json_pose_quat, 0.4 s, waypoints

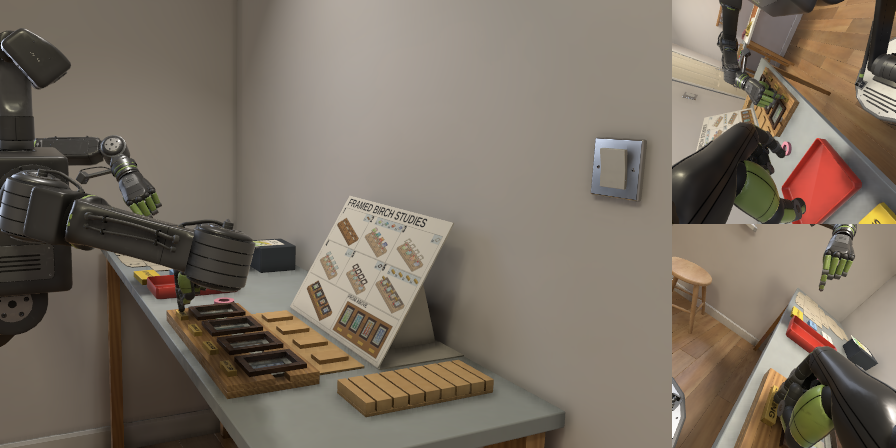R 326 12 45, -3 21 -98, 0 98 21, 0, tips 21 44 80, 18 47 124, 6 44 74, -10 40 66, -22 38 60. L 316 336 164, 42 -4 -91, 9 100 0, 38, tips 15 -11 125, 15 -82 125, 6 -44 74, -10 -41 66, -21 -39 60. Base. Camera -1 -1382 461, 43 89 -16, 90 -44 3
{"right": {"position": [0.326, 0.012, 0.045], "rotation": [0.013, 0.002, -0.994, -0.108], "gripper": 0.000, "thumb": [0.021, 0.044, 0.080], "index": [0.018, 0.047, 0.124], "middle": [0.006, 0.044, 0.074], "ring": [-0.010, 0.040, 0.066], "little": [-0.022, 0.038, 0.060]}, "left": {"position": [0.316, 0.336, 0.164], "rotation": [0.215, 0.042, 0.976, -0.010], "gripper": 0.038, "thumb": [0.015, -0.011, 0.125], "index": [0.015, -0.082, 0.125], "middle": [0.006, -0.044, 0.074], "ring": [-0.010, -0.041, 0.066], "little": [-0.021, -0.039, 0.060]}, "base": [0.000, 0.000, 0.000]}

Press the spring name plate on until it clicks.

{"right": {"position": [0.325, 0.011, 0.029], "rotation": [0.013, 0.002, -0.994, -0.105], "thumb": [0.021, 0.045, 0.081], "index": [0.017, 0.050, 0.125], "middle": [0.006, 0.043, 0.074]}, "left": {"position": [0.315, 0.336, 0.164], "thumb": [0.015, -0.011, 0.124], "index": [0.015, -0.083, 0.125], "middle": [0.006, -0.044, 0.075]}}
